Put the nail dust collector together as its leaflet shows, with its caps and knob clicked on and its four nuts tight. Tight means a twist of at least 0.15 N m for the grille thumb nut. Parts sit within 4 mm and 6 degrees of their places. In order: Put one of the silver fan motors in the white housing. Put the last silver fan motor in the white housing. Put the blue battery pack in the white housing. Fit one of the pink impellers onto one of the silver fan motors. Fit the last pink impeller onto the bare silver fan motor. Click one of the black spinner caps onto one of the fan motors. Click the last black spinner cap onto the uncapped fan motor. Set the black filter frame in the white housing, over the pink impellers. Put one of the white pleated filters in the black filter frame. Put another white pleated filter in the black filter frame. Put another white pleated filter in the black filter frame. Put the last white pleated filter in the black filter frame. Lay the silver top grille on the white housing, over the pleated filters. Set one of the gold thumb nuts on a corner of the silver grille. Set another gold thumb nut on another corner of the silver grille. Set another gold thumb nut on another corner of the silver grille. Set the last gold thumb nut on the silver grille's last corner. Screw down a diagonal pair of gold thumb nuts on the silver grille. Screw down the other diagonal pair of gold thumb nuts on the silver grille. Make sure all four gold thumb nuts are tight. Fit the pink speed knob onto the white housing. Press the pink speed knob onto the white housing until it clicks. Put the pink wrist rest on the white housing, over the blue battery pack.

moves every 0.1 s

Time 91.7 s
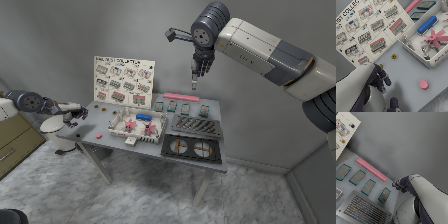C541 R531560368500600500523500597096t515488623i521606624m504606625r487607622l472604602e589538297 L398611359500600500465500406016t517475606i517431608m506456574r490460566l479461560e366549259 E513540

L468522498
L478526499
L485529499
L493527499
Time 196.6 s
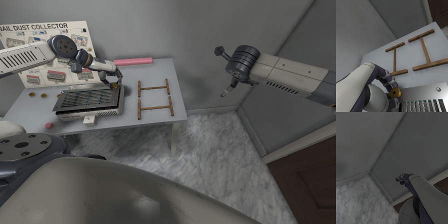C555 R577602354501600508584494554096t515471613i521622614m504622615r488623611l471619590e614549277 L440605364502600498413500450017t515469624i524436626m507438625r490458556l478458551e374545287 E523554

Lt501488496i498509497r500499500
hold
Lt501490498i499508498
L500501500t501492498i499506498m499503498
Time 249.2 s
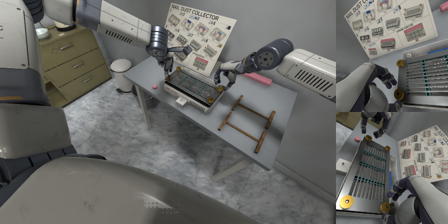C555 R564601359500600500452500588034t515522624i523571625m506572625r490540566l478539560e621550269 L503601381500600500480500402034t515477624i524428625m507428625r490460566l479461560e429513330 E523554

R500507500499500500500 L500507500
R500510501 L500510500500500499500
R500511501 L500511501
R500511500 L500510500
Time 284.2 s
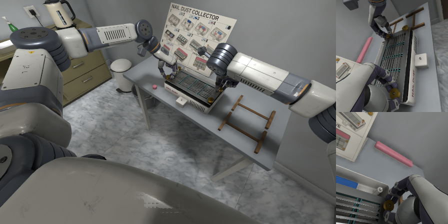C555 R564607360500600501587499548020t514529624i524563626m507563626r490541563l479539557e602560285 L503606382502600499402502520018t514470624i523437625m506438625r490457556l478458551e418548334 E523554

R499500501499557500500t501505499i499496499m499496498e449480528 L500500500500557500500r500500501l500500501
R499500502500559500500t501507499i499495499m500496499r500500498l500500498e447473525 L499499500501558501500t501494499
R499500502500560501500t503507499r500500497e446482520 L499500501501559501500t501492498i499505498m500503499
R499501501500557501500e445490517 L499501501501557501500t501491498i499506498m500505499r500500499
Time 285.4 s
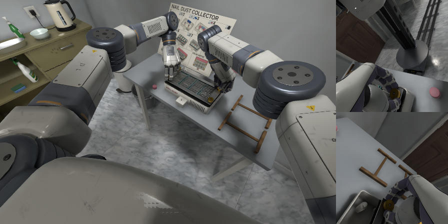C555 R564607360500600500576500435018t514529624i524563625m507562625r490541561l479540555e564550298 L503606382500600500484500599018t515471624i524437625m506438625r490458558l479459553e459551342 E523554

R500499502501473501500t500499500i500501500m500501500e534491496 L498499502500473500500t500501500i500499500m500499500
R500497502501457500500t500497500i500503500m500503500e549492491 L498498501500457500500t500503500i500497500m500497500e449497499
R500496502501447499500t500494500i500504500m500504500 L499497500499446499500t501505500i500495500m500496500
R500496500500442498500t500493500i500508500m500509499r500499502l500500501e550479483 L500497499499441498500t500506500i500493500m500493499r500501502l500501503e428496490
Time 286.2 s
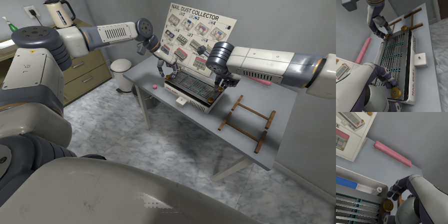C555 R564606360502600501583498555035t515522624i524572626m507572625r490540564l478539558e599540287 L503606382501600500401501513034t514478624i524429625m506428625r491459561l479461556e419547335 E523554

R500500500500456501500l501500501 L501499499500454498500r500501505l500500503
R501499501501462501500 L501498500500460498500
R501500501501464501500 L500500500501463499500e494474493
R501500501501465500500 L501500500500465499500l500500501
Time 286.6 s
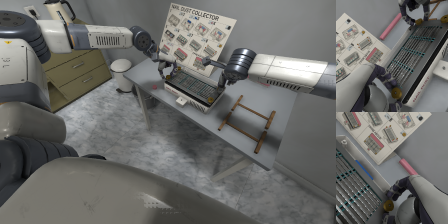C555 R564606360501600502535498594035t515522624i524572626m507572625r490540566l479539559e611540278 L503606382502600501413502452034t514478624i524429625m506428625r491460566l479461559e412538330 E523554

R501500501500467500500 L501500499500466499500e500489498
R501500501500467501500 L500500499500466500500e500506501
R501501502500466501500e514502486 L499501501500465500500e502517504
R501502501500464501500 L500501501500463500500e507520507
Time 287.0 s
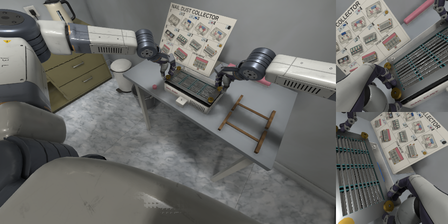C555 R564606360500600502489498599035t515522624i524572626m507572625r490540566l479539559e618541272 L503606382502600502444502417034t514478624i524429625m506428625r491460566l478461559e412538331 E523554

R501502501500463500500i500498500m500498500 L501501501500462500500t501499500i500501500m500501500
R500501500500463501500t500504500i500494500m500495500 L501501500500462500500t501495500i500505500m500505500
R500501500500462500500m500495500 L501502499499462500500
R500501500500462500500t500504500i500494500m500495500e497533503 L501501499499462501500t500496500i500505500m500505500e530495512
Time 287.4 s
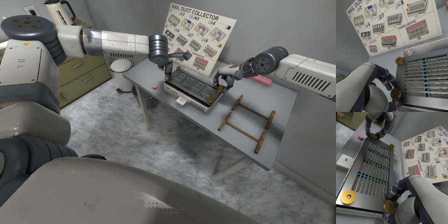C555 R564606360499600501448499585028t515525624i524567626m507568625r490540566l479539559e620546270 L503606382501600502485502401027t515474624i524433625m506432625r491460566l478461559e419542334 E523554

R500502500500461500500t500503500i500496500m500495500e492541508 L500502500498462501500t500496500i500504500m500505500
R501503500499461499500t500503501 L500502500498462501500
R502502500499468499500t500503500i500498500m500497500 L501502500498468501500t500496500i500503500m500503500
R500502500499481499500t501507499i499495499m500496499 L501501500499481501500t500496499i499502499m500502499
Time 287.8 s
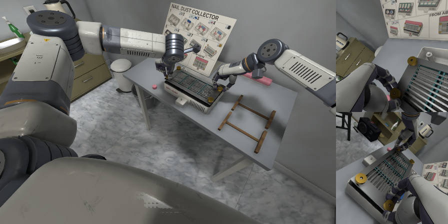C555 R564606360499600500412499547020t515528625i524563626m507563625r490540566l479539559e615557274 L503606382500600500537500407020t514471624i524437625m506437625r491460566l478461559e431541339 E523554

Rt502517494i498489497m499491496r500500497l500500498 Lt502483495i498508498m500507497r500500498l501500498
Rt502523491i498486495m499489494 Lt504473489i498512495m500512494r500500497
R500501499500506499500t502520493i498489496m499492496r500500497l501500497 L500500500500506500500t504475491i498511496m500511495l501500497
R500501500501517500500t502518494i498488496m500491497r500500497 L499500500500518500500t504477492i498512496r500500497e485498496
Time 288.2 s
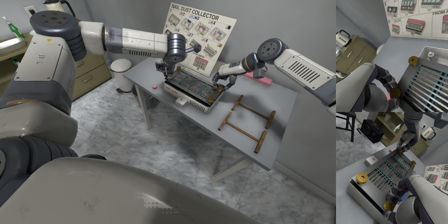C555 R564606360499600500413499549016t514530624i524561625m506560624r490540563l479539557e615558275 L503607381500600500535500406016t514469624i523437625m506439624r491460563l479461557e433541339 E523554

R500500500501529500500i498489497m500492498r500500497l501500498 L499499501501529500500t504479493r500500497l500500498
R500500500501537500500t503517495i498490497m500493497r500500497l500500498 L500499501501537500500t503481494i499511497m499508497l500500498
R500500500500540500500t503515496i498491497m500493497r500500497l500500498 L500499501501539500500t501487496i500508498m500504499r499500497l500499498e468500488
R500501500499539500500t503513497i499492498m500494498l500500498 L500500500500539499500t500488497i499507498m500503499l500499498
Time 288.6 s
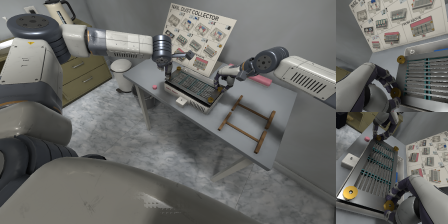C555 R564607360499600501446499584016t513530624i524561625m506561625r491540559l479539554e620553270 L503607382500600501487501401016t516469624i524437625m506439625r490460560l479460554e422541336 E523554

R500501499499535499500t503511497i499493498m500495498r500501498l500501498 L500500500499535500500t500490497i499506498r500499497l500499498
R500501499499523499500t503510497i499494498m500496498 L500500500499522500500t500491498m500503499l500499498
Rt504508498i498495498m500496498r499501498l500501499 L500500500500509500500m500503499r500499498l500499498
Rt505507499i498496499r499501499l500501499 Lt500492498i499506499r500499498
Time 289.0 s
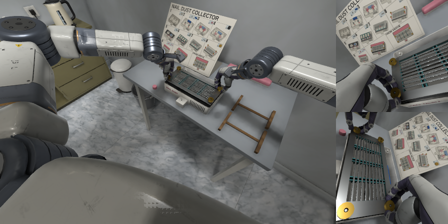C555 R564607360500600500470500595017t513530624i524561625m506562625r490541557l479541552e620548270 L503607382500600500462500408017t515470624i524437625m506439625r490459557l478459551e415542333 E523554

R502501500t506509498i498495499m500494498
Rt504511497i499493498r500502499l500501499 Lr499499499
R500502500500506500500 L500500500500506500500t500493498i499505498m500502499r499498499
R500501500501518500500t503510497 L501500500500518499500
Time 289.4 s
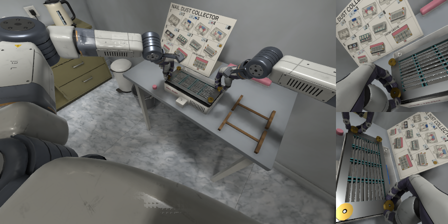C555 R564607360500600501475499597017t515529624i524561625m507561625r490543556l478542551e620548270 L503607382500600500457500410017t515470624i523437625m506438625r490458556l478458551e415542332 E523554

R500501499501529500500t503509498 L500500500500529499500t499494498r500499500e490495494
R499500499500535500500i498494499m499496499 L500500500500534499500t500492498
R499501499500537500500 L500499500501537500500t500490497i500507498m500504498
R499501500499537500500 L500500500501537500500t501487496i499508498m500506498
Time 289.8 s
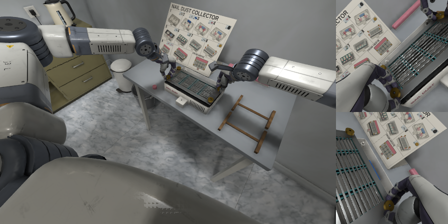C555 R564606360500600501515499599017t514529624i524562626m506561625r490543556l478542551e617547273 L503607382501600500425501434017t515469624i524437625m506438625r490457556l478458551e411541330 E523554

R499502500498535500500t504507498i499494498m500496498 L499500500500535500500t501488497m500505498
R499502499498525500500t504506499i499495498m500497499 L500500500499525500500t501489497
R499502499499512499500t504505499m500498499r500500501l500500501 L500500499500513500500
Ri499496499e496496503 Lt500490497
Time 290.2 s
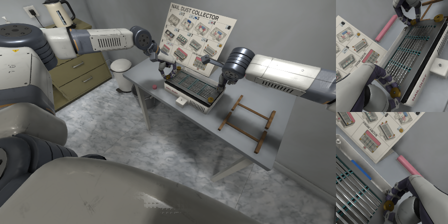C555 R564607360500600501547499588018t514529624i524562626m506561625r490543557l478542551e611547278 L503607382501600500407501464017t515469624i524437625m506438625r490457556l478458551e412545331 E523554

Rt504507499i499495499m500497499
Rt503508498
Lt501488497m499506498
R499502499499504500500t503507499 L500500499500503501500t502486496i499509497
R499502499500515500500t503506499 L500500499500515500500e505502503
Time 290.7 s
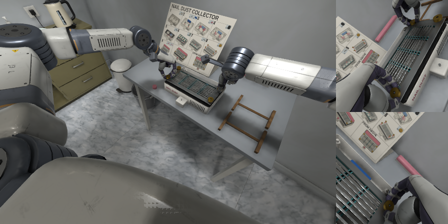C555 R564606360500600501549499587017t515529624i524562626m506561625r490543557l478542552e611546279 L503606382501600501406501465016t515469624i524437625m505438625r490457556l478458551e412545331 E523554

R499501499500528500500 L500500500500528499500t501487496
R498501500500540500500t503505499m500498499l501499501 L500500500500541499500
R498501500499546500500t503504499i499496499r500499501 L500500500500546500500t501489497i499508498m501505498
R498502500499543500500t503503499m500499499r500499502l501499502e463505522 L499500500500543501500t501493498i499506498m501503499
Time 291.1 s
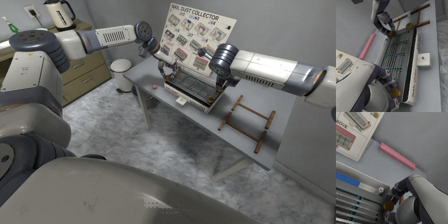C555 R564607360500600501583499556018t514529624i524561626m506561625r490542557l478541553e601548286 L503607382501600500401501511016t514469624i524437625m506439625r490457556l478458551e418550334 E523554

R498502500499534500500r500499502 L499500500500534501500
R499502499499519500500t504505499m500498499r500500502 L499500499500519501500
R499502499t503508498i499496498m500495498 Lt501491497i499507498m500504498
Rt501511497i499495498m500493497r500501498l500500499 Lt501489497i499508498m500505498
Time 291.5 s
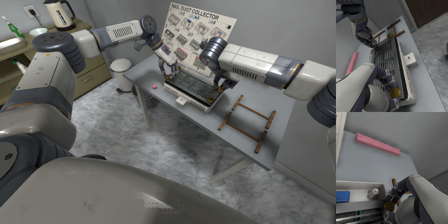C555 R564606360500600500596499527017t516529624i524560625m506562625r490542560l479540554e593548290 L503606382501600500409501542017t515469624i524437625m506438625r490457556l478458551e426552337 E523554

Rt501512497i499495498l500501498 Lt501486496i499509497m500506497
Rt501514496i499493498m500492497 Lt501484495i499510497m500507497
R499501499500509500500r499501498l500501498 L498500500500509500500e509498503
R499500499500522500500t500514496 L498500499500521500500
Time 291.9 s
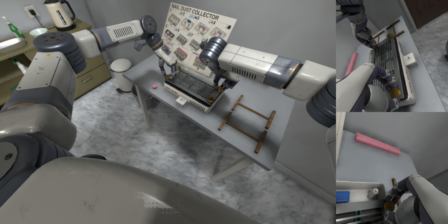C555 R564606360500600500596500527016t516530624i524560625m506562625r490542558l478541552e592548290 L503606382501600500409501542016t514469624i524437625m506438625r490457556l478458551e427552338 E523554

R499500499500535500500t500513497 L498499500500535500500t502485495
R499500500500544501500t501511497i499495498r500500499 L498499500501543501500
R499501499499544501500m499493497e458502513 L499500500501544501500t502486496e552498508
R498501499499540500500t504510497i499497499 L499500500501540501500
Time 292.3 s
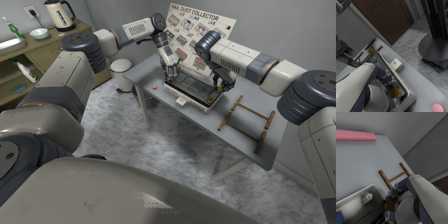C555 R564607360500600501598500478016t513530624i524559625m507563625r490543556l478542551e579552295 L503607382501600500439501579016t515468624i524437625m506438625r490457556l478458551e444553341 E523554

R498501499499526499500t504509498e470496506 L498500500500527501500
R498501499500512500500 L498500500500513501500
Rt504510497m500491497 Lt500487496i498509497m499505498
Lt500488496
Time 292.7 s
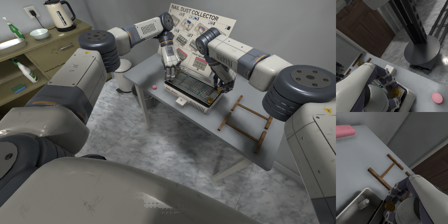C555 R564607360500600500586500450016t514530624i524559625m506563625r490543556l478542551e572551297 L503607382501600499467501594016t516469624i524437625m506439625r490457556l478458551e453553342 E523554

hold
R497500500500496500500t502507499i499498500m499495498 L498500500500495501500t500492498i500506499m500503499
R498499500500484500500t500502500i500499500m500499500 L498499500500483500500t500498500i500502500m500501500
R498498500500469500500t500498500i500501500m500501500 L498498500500468500500t500501500i500499500m500498500
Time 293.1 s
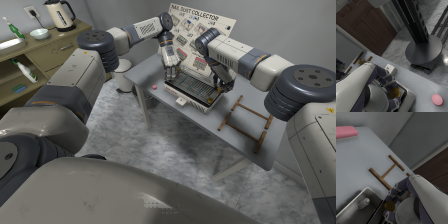C555 R564607360501600500588499453017t514530624i524559625m506563626r490543556l478542551e573551297 L503607382500600499463501593017t516469624i524436625m505439625r490457556l478458551e450553342 E523554

R499497500500455500500t500496500i500503500m500503500 L499497499500455499500t501503500i500496500m500497500e445498495
R499497499500447500500t499493500i500508500m500507500r500500501l500500501 L500497499500447499500t501506500i500493500m500493500r500500501l500500501
R500498498500444500500t500493500i500510499m500509499r500498504l501498503e548480480 L500497499500443498500t501508500i500493500m501492500r500501502l500500503
R500499498499444500500t500496500m500505499r500499503l501497504 L501498498500443498500t500505500i500496500r500502506l500501503e441493482
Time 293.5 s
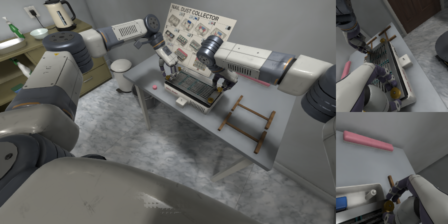C555 R564606360501600501598499522031t514523624i524568625m507570625r490542557l478541552e591545291 L503606382500600500412500548030t516475624i524430626m506431625r490458557l478458552e428552338 E523554

R500500499499444500500t501499500i500504500m500502500r500498506l501497504 L501498499500443498500m501497500r500501504l501502505
R500500499500447500500l500499504 L501498499500445498500t499500500l500501503e461480482
R501500499501454500500r500500504l500500504 L501498499500452497500r500500502l500500503e474475486
R501500500501460500500r500500502 L502498499500459497500l500500502
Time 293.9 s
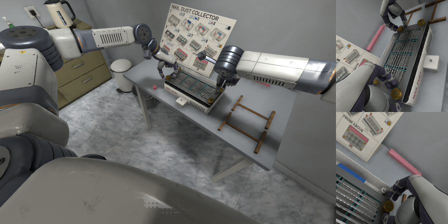C555 R564606360501600501560499580035t515522624i524572625m507572625r490540563l478539558e607541282 L503606382501600500402501478035t515478624i524428626m506428625r490459562l478460557e413545332 E523554

R501500501501464501500r500500502 L501499500500463498500r500500502
R501500502500466501500r500500502 L501500500500464499500r500500502
R502500501500466501500e519502483 L500501500500465500500r500500502l501500501e499498499
R501501501501466501500r500500501 L501501499500466500500r500500502e500514502
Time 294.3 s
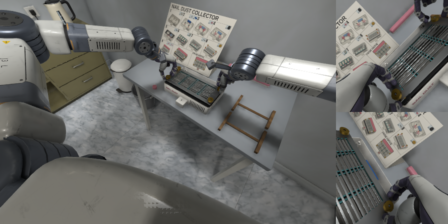C555 R564606360501600501515499599035t515522624i524572625m507572625r490541566l478539559e616542274 L503606382502600501424502435034t515478624i524428626m507428625r490459564l478460558e411539330 E523554

R501501501501465501500e512497487 L500501500500464500500e503523505
R500502501500464500500l500500501 L500500501500463500500r500501501l500501501
R501500502500463500500i500499500m500498500 L500501500500462500500i500502500m500502500
R501501501500462501500t500504500i500496500m500495500 L501501500500462500500t500496500i500506500m500505500
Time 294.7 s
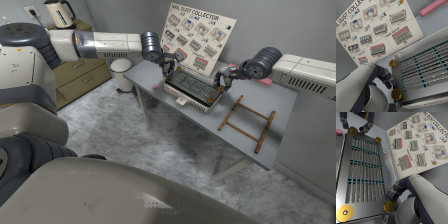C555 R564606360500600502473499596035t515522624i524572625m507572625r490540566l478539559e620543270 L503606382501600501459502409034t515478624i524428626m507428625r490460566l479461559e415545333 E523554

R501501500500463501500i500496500m500495500 L501502499499463500500m500505500
R500502500500462500500i500495500m500495500l501500500e496536505 L501502499499462501500t500496500i500506500m500505500
R500502500500462499500t500503500i500495500m500495500e490541509 L501502500499463501500t500496500i500504500m500505500
R501503500499463499500t500503500i500495500m500495500 L501502500498463501500i500504500m500505500
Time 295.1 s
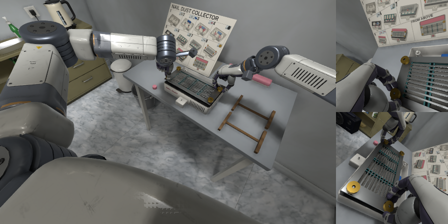C555 R564607360499600501425499566025t515526624i524566625m507565625r490540566l479539560e618555272 L503607382501600501515501401023t515473624i524436626m507435625r490460566l478461560e426545337 E523554

R501502500499471499500t500503500i500496500 L501501500498472500500t500496500
Rt500503500i499500500 L501501500499485500500t501496499i499503499m500503499
R501502499500495499500t500499500i500499500 Lt502486496i498508497m499508496r500500498l501499498
Rt501511497i499494498m500495498r500500498l500500499 L500501499t503477492i498512496m499511495r500500497
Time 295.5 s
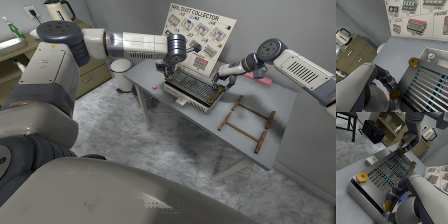C555 R565607360499600500411499545020t515528624i524564625m506562625r490540566l479539560e614559275 L503607382501600500539500408018t514471624i523438625m506437625r490460565l479461559e433546339 E523554

Rt502522493i499488496m499489495r500500497l500500497 Lt503484495i499508497m499508496r500500497l501500497
Rt502525491i498487495m499487494l501500497 Lt503484495i499508497r500500497l501500497
R500501499500508500500t502522492i498488496m499489495r500500497 L500500500500508501500r500500497
R500500499500520500500r500500497l501501497 L499499500500520501500r500500497l500500498
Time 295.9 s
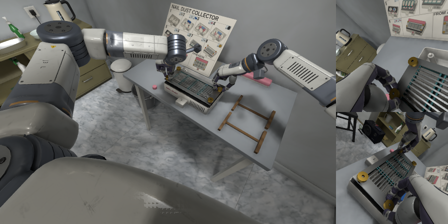C555 R565607360499600500411499545015t516531624i524562625m506560625r490540563l479539557e615559275 L503607382500600500539500408017t514470624i524439625m506438625r490460562l479461556e432546339 E523554

R500500500500532500500t502520493i498489497m500490496 L499499500501531500500t503484495r500500497l500500498e471497491
R500500500500538500500t503518494i498490497r500500497l500500498 L499499500501537499500i498509497l500500498
R500500501501540500500t505517495i498491498m500491497l500500498e511477490 L499499500500539499500t499483494r500499497l500499498
R500501501500538499500t507514496i498493498m500492497r500501497l500500498 L500500501500538500500t497484495i498510497l500499498
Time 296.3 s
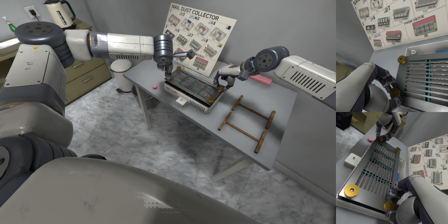C555 R564607360499600500437499578015t511531623i525561625m506561625r490540560l479539554e620553270 L503607382500600501498501400015t519469623i524438625m505439624r490460559l479460553e421546335 E523554

R500501500499533499500t508512497i498494498m500494497l500501498 L501500500500533500500t495484495m501506498
R500501499499520500500t508509498i498495498m500496498r500501498 L501500500500520500500
Rt509507499i498496499r500501498l500501499 Lt494485495r499499499l500499499
Rt510506499i499497499l500501499 L501500500500502500500
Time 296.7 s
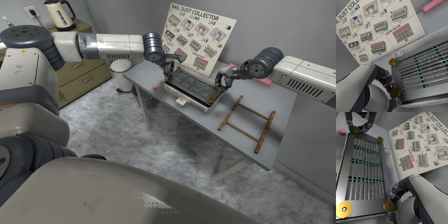C555 R565607360500600501469499595016t511531623i524561625m506561625r490541557l479540552e621549270 L503607382500600500462500407015t519469624i524438625m506439624r490459557l478459552e415546333 E523554

Rt510508498i499496499r499501499 Lt493486495i499509497m500505498r500498499
Rr499501499l500501499 Lt493487496i499508498
R498501499500506500500i498494498 L500500500500506499500t492489496i499507498m501504498
R498501499500514500500t508510497m500494498 L500500500500514499500
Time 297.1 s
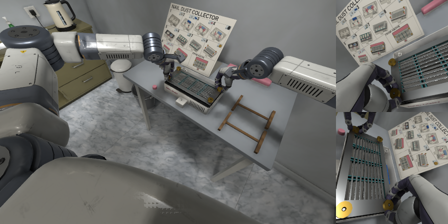C555 R565607360500600501472499596016t513530624i524562625m506561625r490542556l478542551e620549270 L503607382500600500460500408016t517470624i524439625m505439625r490457556l478458551e414546332 E523554

R498501500499520500500t508511497i498493498r500501500 L500500500500520500500i499506498e493498496
R498501499499522500500t509512497 L500500500500522500500
R498501499499517500500e494494506 L499500501500517500500t496487496
Rt510512497 Lt496486495i499506498m499507497
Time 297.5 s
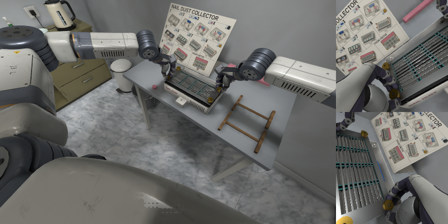C555 R565607360500600501497499600016t512530624i524562625m506560625r490543556l478542551e619547272 L503607381500600500438500422017t515470624i524439625m507438625r490457556l478458551e411546331 E523554

R499501500499503499500 Lt496485495
Rt505511497
Rt502510497 Lt496484495i499507498
R499501500500498500500t501507498i499496498m500496498 L498500502500498500500t497489496i499505498m500505498
